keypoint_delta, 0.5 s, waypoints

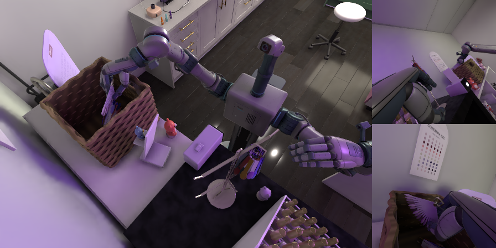R -270 524 419, -35 79 -50, -90 -44 -7, 1, tips 15 37 122, 20 54 121, 4 52 123, -12 48 120, -28 50 106. L 274 541 217, -77 63 7, 63 77 3, 50, tips 15 -15 122, 21 -80 123, 4 -80 123, -13 -81 119, -28 -82 106. Camera 2111, -5 86 50, 100 5 0

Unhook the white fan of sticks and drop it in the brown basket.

R492515499493500506501505508t501513495i500492498m500498499r501498499l500501500 L525509486502504500496497500t500500500i500500500m500500500r500500501l500500500
